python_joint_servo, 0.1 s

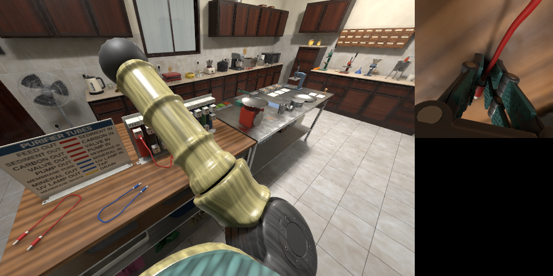R joints 123 3 -42 109 62 -38 -17, 591 -582 20, 0 0 -100, 92 39 0, 13. Torso joints 655. Base. Head -54 36. Camera 102 -71 675, 48 -65 -59, -81 -59 0
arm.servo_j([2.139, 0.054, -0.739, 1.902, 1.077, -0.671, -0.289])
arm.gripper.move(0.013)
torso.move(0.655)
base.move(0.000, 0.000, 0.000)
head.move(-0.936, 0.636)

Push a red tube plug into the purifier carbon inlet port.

arm.gripper.move(0.000)
